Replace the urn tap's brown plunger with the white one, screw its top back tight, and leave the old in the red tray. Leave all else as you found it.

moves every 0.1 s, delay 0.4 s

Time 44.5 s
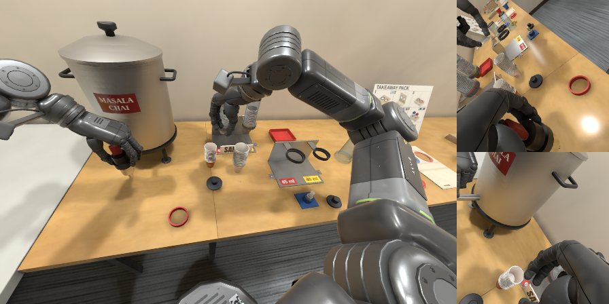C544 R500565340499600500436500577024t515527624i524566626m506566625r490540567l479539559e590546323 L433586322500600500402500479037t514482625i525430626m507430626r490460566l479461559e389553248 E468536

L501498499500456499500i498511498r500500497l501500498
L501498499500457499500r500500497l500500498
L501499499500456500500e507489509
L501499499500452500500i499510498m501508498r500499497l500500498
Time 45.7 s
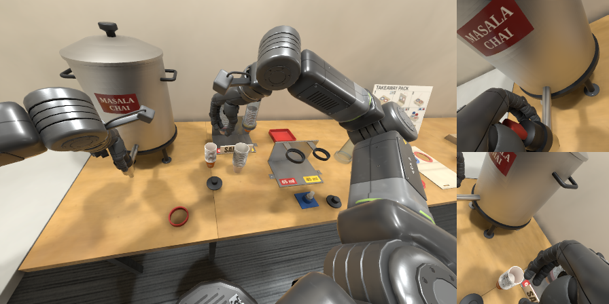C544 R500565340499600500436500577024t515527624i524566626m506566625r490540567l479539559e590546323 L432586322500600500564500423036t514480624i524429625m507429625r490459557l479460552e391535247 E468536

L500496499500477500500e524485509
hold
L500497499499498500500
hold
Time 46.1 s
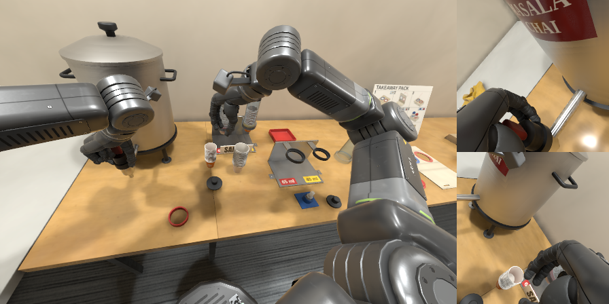C544 R500565340499600500436500577024t515527624i524566626m506566625r490540567l479539559e589546323 L432586322500600500599500486036t513479624i524429625m507428625r490458556l478459551e407527258 E468536

hold
L500489499500503499500
L500480499500506499500
L498474498500509500500
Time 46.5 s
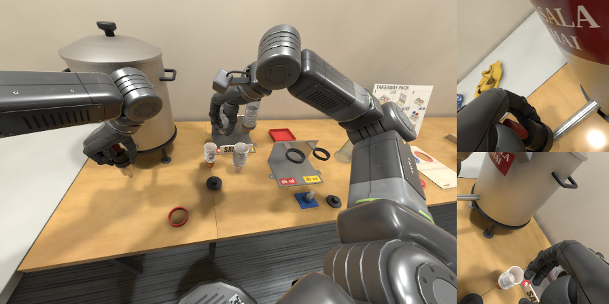C544 R500565340499600500436500577024t515527624i524566626m506566625r490540567l479539559e589546323 L432585322499600500600501506036t515480624i524429625m507429625r490458556l478459551e413523260 E468536

L496474497500510500500
L490479497500511500500
R498499498 L482486496500513500500
R490499496 L472494494500515500500
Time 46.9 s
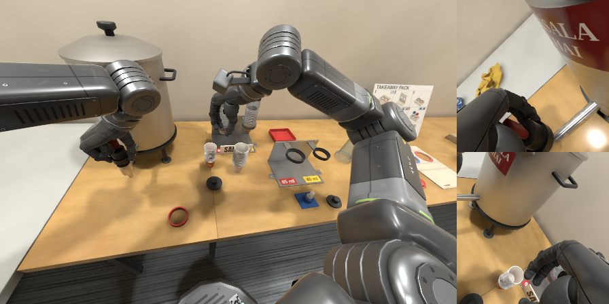C544 R500565340499600500436500577024t515527624i524566626m506566625r490540567l479539559e589546323 L432581322500600500600500502036t515480624i524429625m507429625r490458556l478459551e412521259 E468536

R480500494 L465498492501516500500e471498473
R468501491 L462500492501517500500
R460501488 L463499492500517500500
R455502486 L464500492500517500500
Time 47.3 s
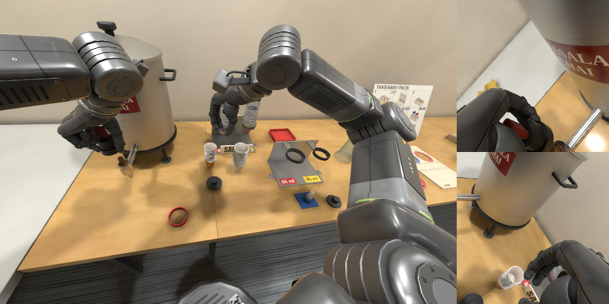C544 R499565340499600500436500577024t515527624i524566626m506566625r490540567l479539559e589546323 L428572321500600500599500485036t515480624i524429625m507429625r490458556l478459551e407517253 E468536

R452502486e450491513 L463500492500517500500
R451502485e450488509 L463500492500517500500
R451501485 L464500492500517500500
R451501485 L464499492501517500500
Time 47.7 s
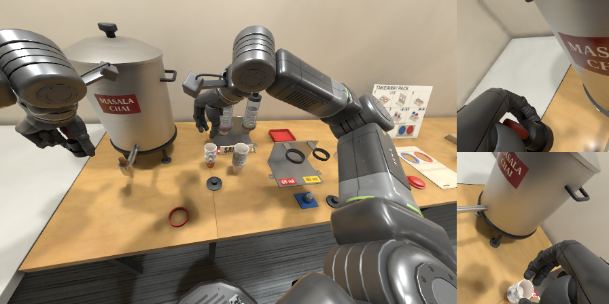C544 R487566337500600500436500576024t515527624i524566626m506566625r490540567l479539559e577544329 L412572319500600500592500461036t515480624i524429625m507429625r490458556l478459551e394518241 E468536

R450502485 L464499492501517500500e484511472
R451502485 L468500493500515500500
R453501486 L473499494500512500500t501481496r500499499
R457502488 L480499495500510500500
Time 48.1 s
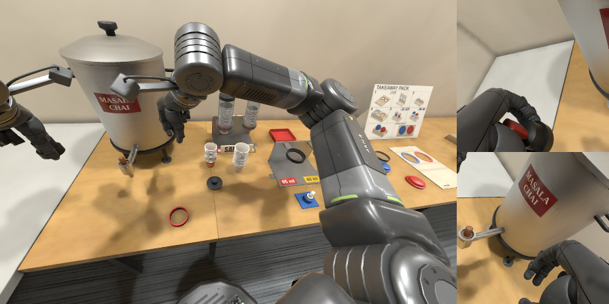C544 R466567331500600500436500577024t515527624i524566626m506566625r490540567l479539559e556539333 L397572316500600500579500438036t515480624i524429625m507429625r490458556l478459551e384523227 E468536

R464503490e464497490 L487498497501507500500
R478507493 L494498499
R492511497 L500498499500501501500
R500509499
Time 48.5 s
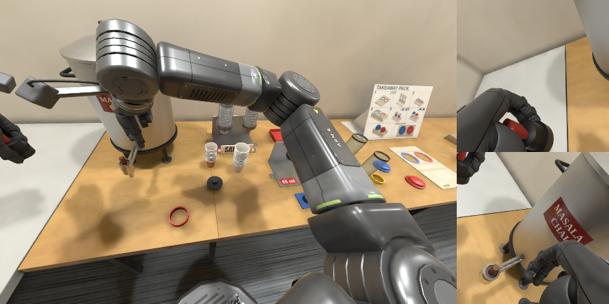C544 R444568325500600500436500577024t515527624i524566626m506566625r490540567l479539559e533538332 L382573313500600500563500422036t515480624i524429625m507429625r490458556l478459551e378528216 E468536

hold
hold
R501499499
L501499500
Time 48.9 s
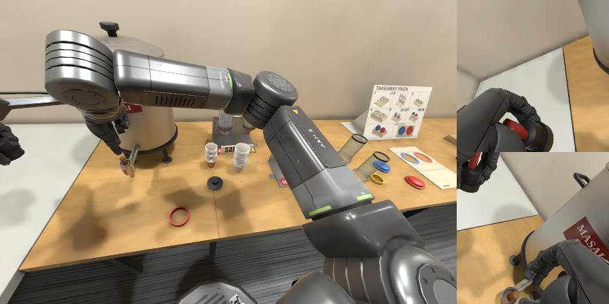C544 R433572322500600500436500577024t515527624i524566626m506566625r490540567l479539559e523538330 L378573313500600500557500418036t515480624i524429625m507429625r490457556l478459551e377530214 E468536

hold
R502499501
R503499501
hold
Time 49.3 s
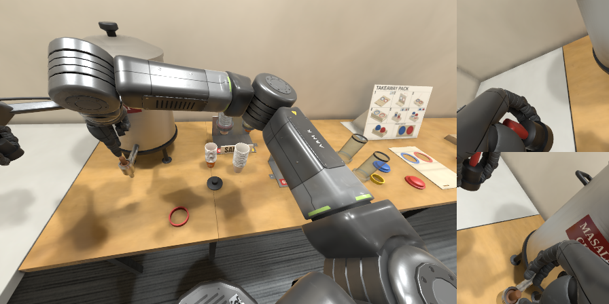C544 R433573322500600500436500577024t515527624i524566626m506566625r490540567l479539559e523539329 L378573312500600500557500418036t515480624i524429625m507429625r490457556l478459551e377530214 E468536

hold
hold
R501505500
R501512500
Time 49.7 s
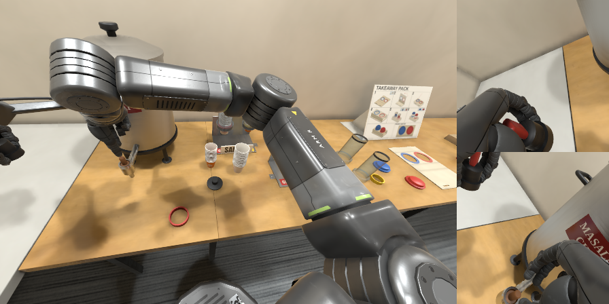C544 R433573322500600500436500577024t515527624i524566626m506566625r490540567l479539559e523539330 L378573313500600500557500418036t515480624i524429625m507429625r490457556l478459551e377530214 E468536

R502517500
R502518500
R501516500
R501512499
R501506499
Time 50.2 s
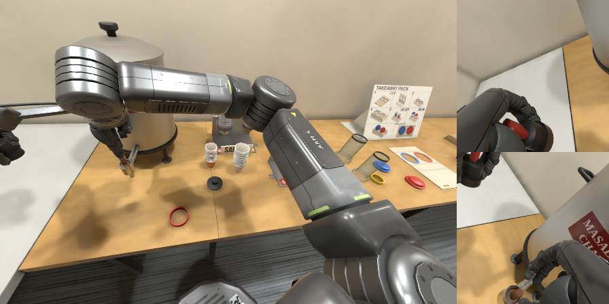C544 R433576322500600500436500577024t515527624i524566626m506566625r490540567l479539559e523541330 L378573313500600500557500418036t515480624i524429625m507429625r490457556l478459551e377530214 E468536

hold
hold
hold
Rt500504500i500494499m500495500
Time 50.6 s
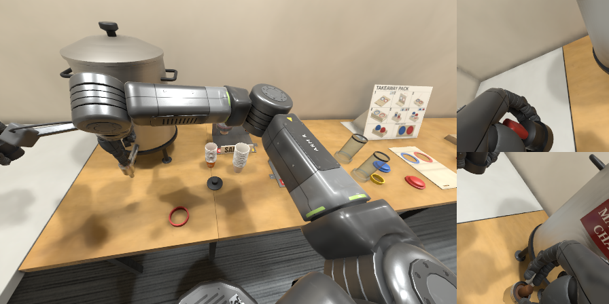C544 R433583322500600500436500577024t515527624i524566626m506566625r490540567l479539559e524545331 L378573313500600500557500418036t515480624i524429625m507429625r490457556l478459551e377530214 E468536

hold
Ri500494500m500495500
Rt500503500i500496500m500495500
Rt500503500i500496500m500495500
Rt500503500i500495500m500495500
Rt500503500i500496500m500495500
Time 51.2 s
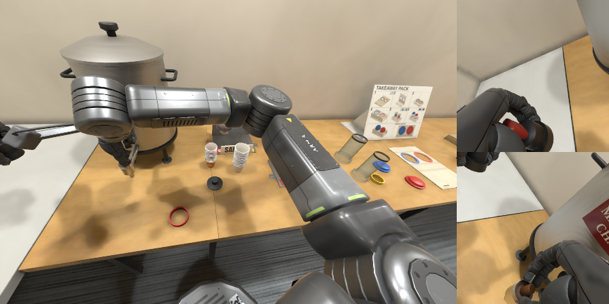C544 R433584322500600500436500577019t515529624i524563625m506563625r490540567l479539559e524545331 L378573313500600500557500418036t515480624i524429625m507429625r490457556l478459551e377530214 E468536

Rt500504500i500495500m500495500
Rt500501500i500499500m500499500 Lt500482496i500509498m499508497
Rt500505498i499497499m500498498r500500498l500501499
Rt501509497i498496498m500497497r500500497l501500497
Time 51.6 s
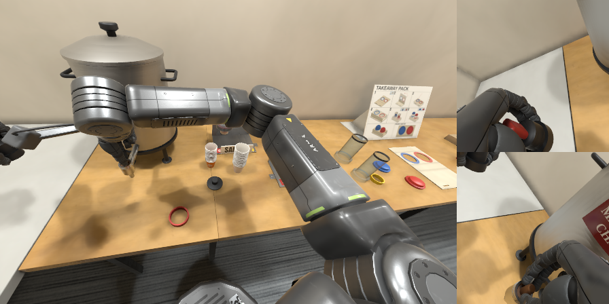C544 R433584322500600500436500577009t515533624i524557625m506557625r490540567l479539559e524545331 L378573313500600500557500418036t515480624i524429625m507429625r490457556l478459551e377530214 E468536

Rr500500497l501501497
R502494499i499495498m500495498r500500497
R502484500r500500497l501500498 Lt503482496
R501471500r500500497l500500498e499483497
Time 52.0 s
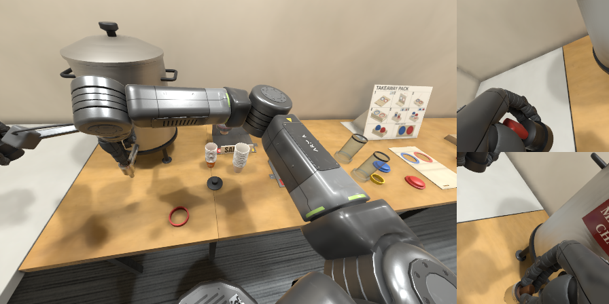C544 R433584322500600500436500577006t515534624i524555626m506555626r490540566l479539559e524545331 L378573313500600500557500418035t514480624i525429625m506429625r490457556l478459551e377530214 E468536

R501461499500501500500t500509498r500500497l500500498e498477495
R507456500500502500500
R517457502500504500500r500501497l500501498
R530467505500506500500
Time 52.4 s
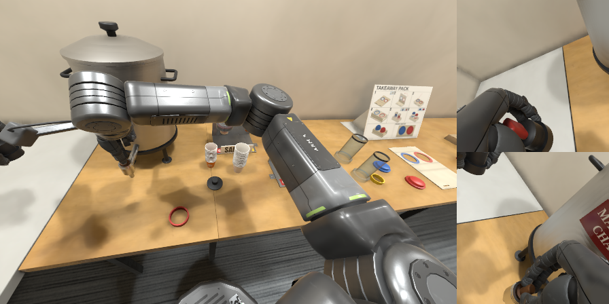C544 R433581322500600500436500577005t516534624i524554625m506554625r490540562l479540556e524544330 L378573313500600500557500418035t513479624i525429625m506429625r490457556l478459551e377530214 E468536

R544484506500508500500
R552498507500509500500r500501498l500501498e539500508
R554503507500509500500e542503507
R553506507500509499500e542505505
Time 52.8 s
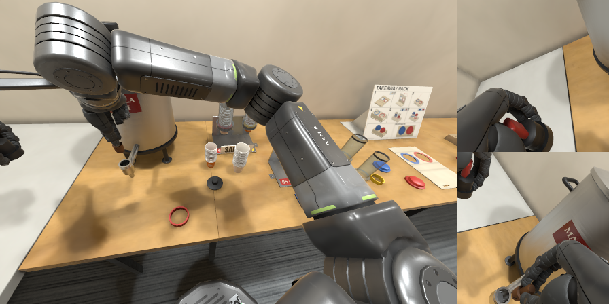C544 R436563323500600500438500579005t515535624i524554625m507554625r490540559l479540553e525534329 L378573313500600500557500418035t514480624i525429625m506429625r490457556l478459551e377530214 E468536

R553507507500509499500r499502499e544507503
R553507508500509499500e546509501
R553507508499509500500e548508497
R553506507499509500500
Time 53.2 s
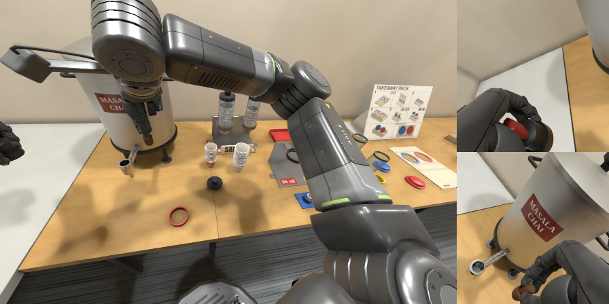C544 R456560325499600500449499586005t515535624i524554625m507554625r490541556l478541551e541533332 L378573313500600500557500418035t514480624i525429625m506429625r490457556l478459551e377530214 E468536

R554506507500509499500 Lt503482496i498509498m500508498
R552507507500509499500
R552507507500509499500
R551506507500509499500
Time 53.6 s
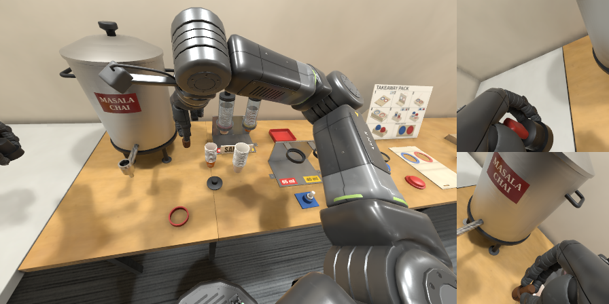C544 R476563328500600501459499591005t515535624i524554625m507554625r490543556l478542551e561536332 L378573313500600500557500418035t514480624i525429625m506429625r490457556l478459551e377530214 E468536

R552506507500509500500
R551506509500508500500
R549506514500507499500
R546506522
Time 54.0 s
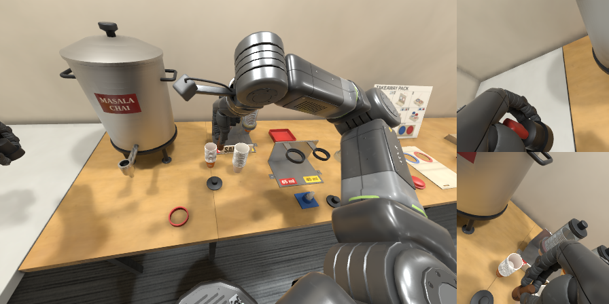C544 R502567332500600500474500597005t515535624i524554625m507554625r490543556l478542551e582542326 L378573313500600500557500418036t515480624i524429625m506429625r490457556l478459551e377530214 E468536

R540507530
R535506537500499500500
R531506541500497500500
R528506542501496500500
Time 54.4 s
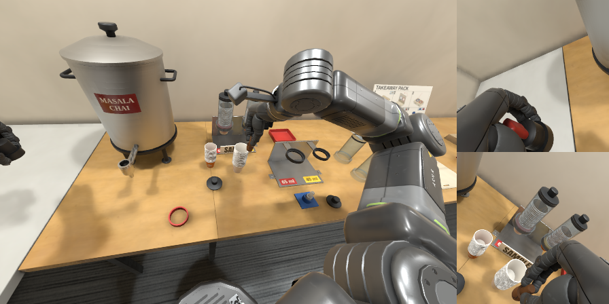C544 R524570337500600500486500599005t515535624i524554625m507554625r490543556l478542551e602548314 L378573313499600500557501418036t515480624i524429625m506429625r490457556l478459551e376530214 E468536

R528506543501495500500
R528505543501495500500
R528505543501496500500
R527506542501496500500
